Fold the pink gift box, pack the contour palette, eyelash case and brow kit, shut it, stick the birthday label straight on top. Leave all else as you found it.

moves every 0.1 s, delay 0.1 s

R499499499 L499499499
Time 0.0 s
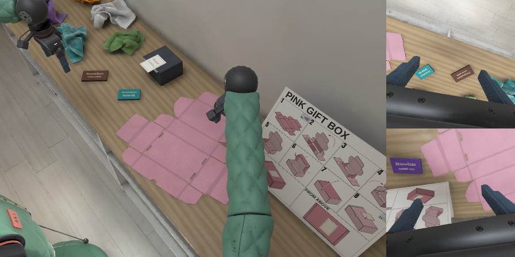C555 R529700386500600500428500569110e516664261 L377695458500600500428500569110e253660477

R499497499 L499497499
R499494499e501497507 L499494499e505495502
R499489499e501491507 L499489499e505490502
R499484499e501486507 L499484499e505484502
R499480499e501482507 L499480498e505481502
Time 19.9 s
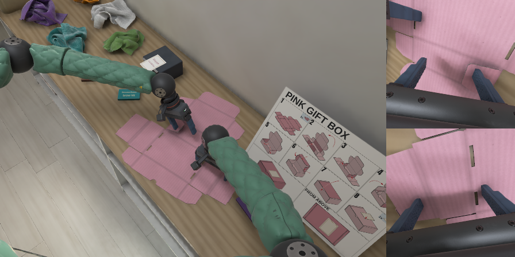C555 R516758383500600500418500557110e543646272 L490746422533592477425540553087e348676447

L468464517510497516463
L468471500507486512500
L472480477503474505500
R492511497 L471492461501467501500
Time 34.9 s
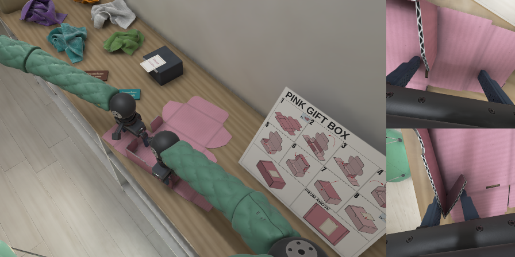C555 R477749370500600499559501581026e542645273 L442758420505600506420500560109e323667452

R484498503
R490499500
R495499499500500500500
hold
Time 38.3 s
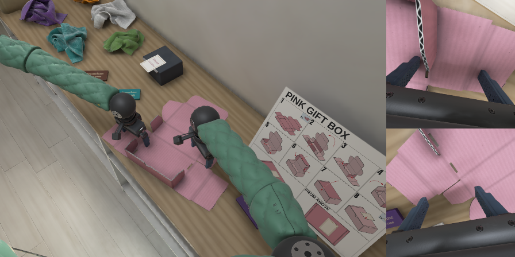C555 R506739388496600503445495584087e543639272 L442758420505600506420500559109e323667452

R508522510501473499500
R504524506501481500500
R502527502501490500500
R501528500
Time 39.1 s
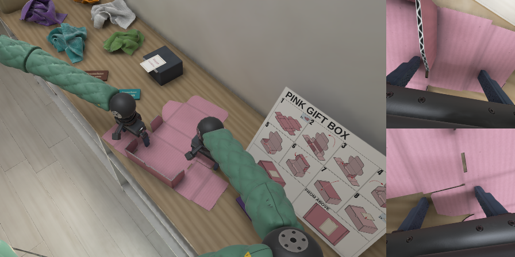C555 R510758392496600504420494559087e541649279 L442758420505600506420500559109e323667452

R494502503
R490501506
R490500506
hold
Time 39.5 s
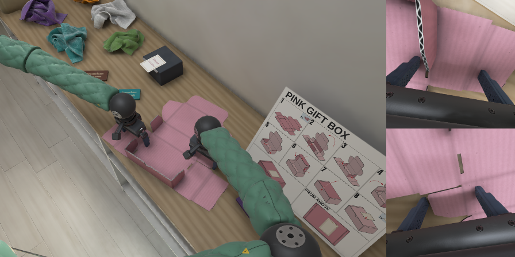C555 R508758394497600503419496559088e540649281 L442758420505600506420500559109e323667452

R496497501501500502500
R496494501502500503500
R496486502505500506500
R495479502506500508500
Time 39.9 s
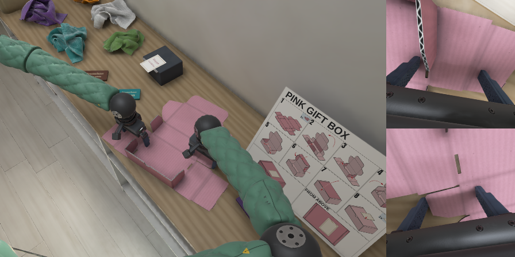C555 R508757394495600504420493559089e540650281 L442758420505600506420500559109e323667452

R492475504505500507500
R488475507503500504500
R483474511503500503500
R479476514503500503500
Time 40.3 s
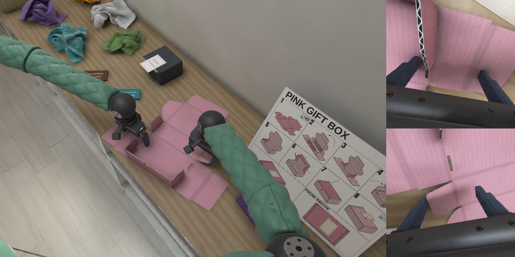C555 R506748396488599509420485559089e542648276 L442758420505600506419500559109e323667452

R474481517503500504500e495499518
R470487520503500505500e494502521
R468494522506500509500
R471501520510500513500
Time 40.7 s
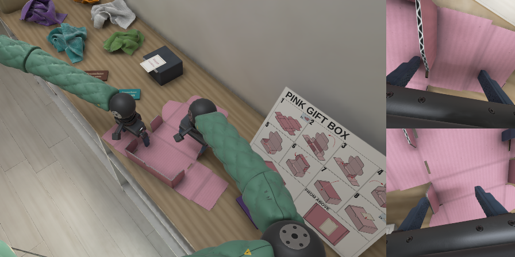C555 R495740403483598513421479558087e541645281 L442758420505600507419500559109e323667452

R478508515511500514500
R486513509509500512500
R490517506
R492517504502500503500
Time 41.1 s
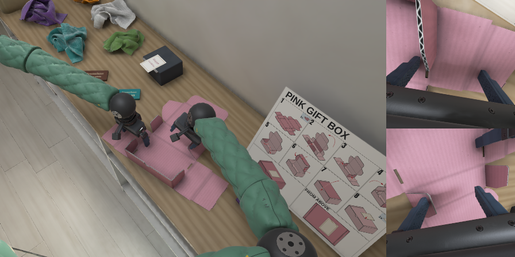C555 R488744409467591524426459554087e540654280 L442758420505600506419500559109e323667452

R493515503501500501500
R496512501
R498507500
hold
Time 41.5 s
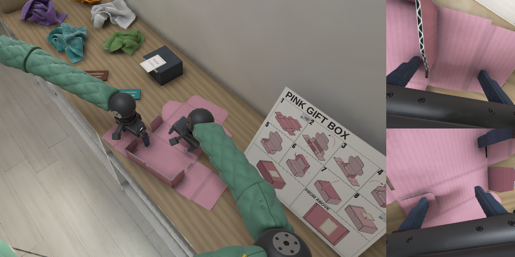C555 R486750410466591525427458554087e540659281 L442758420505600506419500559109e323667452

hold
hold
R503483498499499499500e500492503
R508469495498499497500e501481503
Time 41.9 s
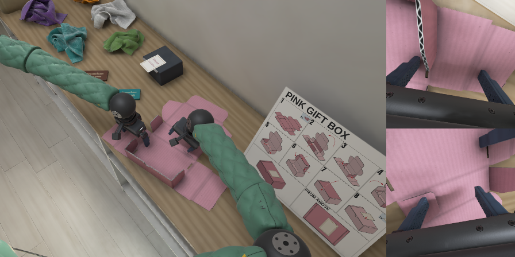C555 R486750410466591525427458554087e539660281 L442758420505600506419500559109e323667452

R517470488494500491500
R524484482488500487460
R525499486480498493460
R521510494473496503460
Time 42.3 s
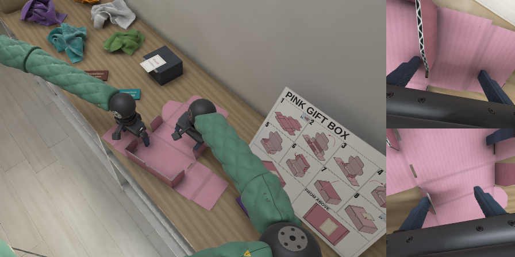C555 R494741405478597513422474557073e540649281 L442758420505600507419500559109e323667452

R518516498470496509478
R517516499470496511500
R517514497469496511500
R516513497470496511500e465526561
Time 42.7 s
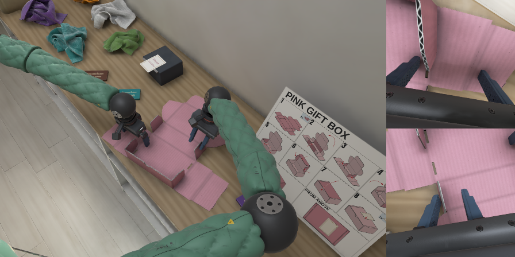C555 R502747404466590471421489560040e534653298 L442758420505600506419500559109e323667452

R511514494475497509500
R506515492481497507460
R503510492489498503500
hold
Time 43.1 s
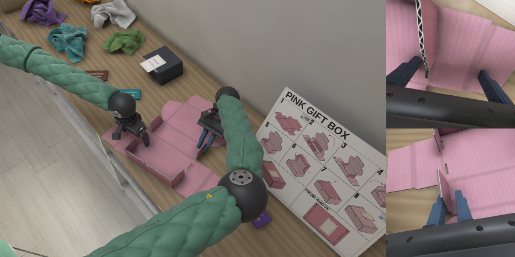C555 R506753402458571443419499559009e524662315 L442758420505600506419500559109e323667452

R499500498
R499500498501500499500
R498497497509500494500
R496494495517500488500
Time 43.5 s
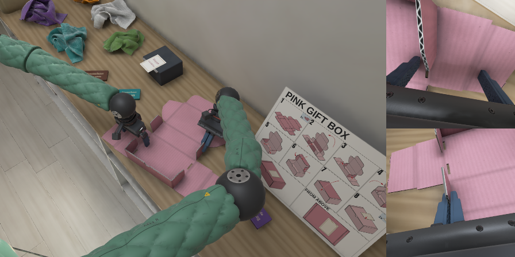C555 R507753401459571443419500559003e523663317 L442758420505600506419500559109e323667452

R496492493522500484500
R495491493522500484500
R495492493522499485500e517478468
R494492493522499485500e514480472
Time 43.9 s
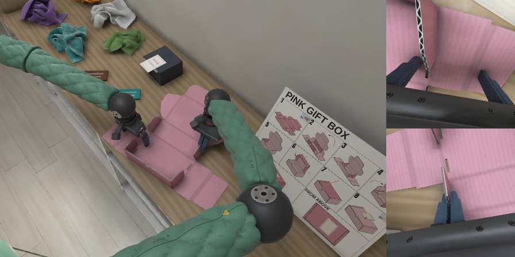C555 R505750399478592468419501559003e532652302 L441758420505600506420500560109e323667452

R494493492522499484500e512481472
R493494492522499484500
R493495491522499484500
R493497491522499485500
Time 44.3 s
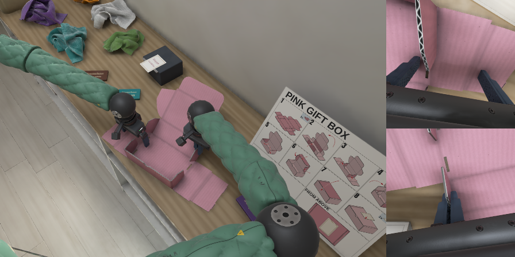C555 R503748396501600500419501559003e538642288 L441758420505600506421500561109e323667452

R493498490521499485500
R493499490521499485500
R492501490522499484500
R492502490521499485500
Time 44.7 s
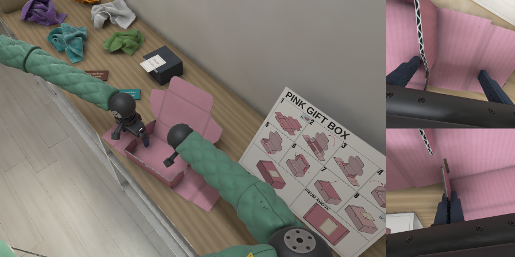C555 R501747393523592531419500559003e542641276 L441758419505600506421500561109e323667452

R492504491520499485500
R493505491519500486500
R494507494512500491500e499523498
R497509498e498512505
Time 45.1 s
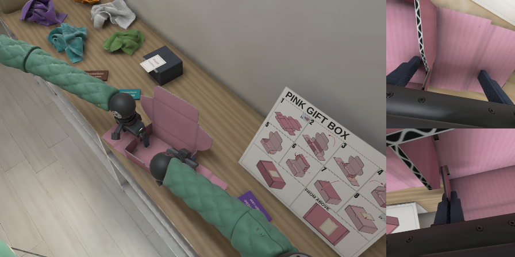C555 R498748389541571557419500559003e543651268 L441758419505600506421500561109e323667452

R498509500499499500500e499504506
hold
hold
hold
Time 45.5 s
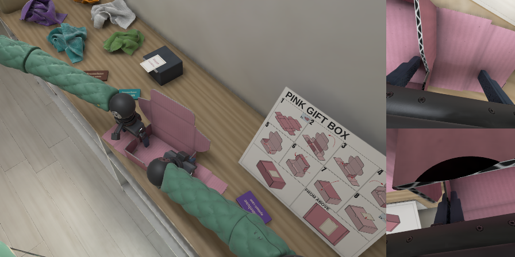C555 R498748389543569559419500559003e543654268 L441758419505600506421500561109e323667452

L494488502499498500500
L487470505498498500500
L475466511496498500500
L465479514495498501500
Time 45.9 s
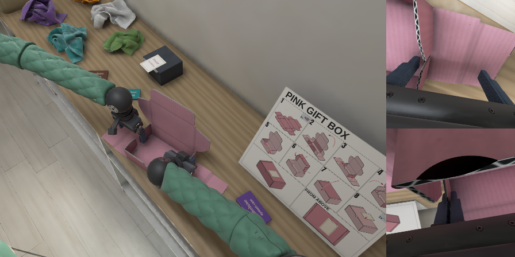C555 R498748389543569558419500559003e543654268 L438751421505600504420501560110e320665453

L464503515495498501500e466499499
L473523512496499500500e477506498
L484530507497500500500e492513497
L494524502
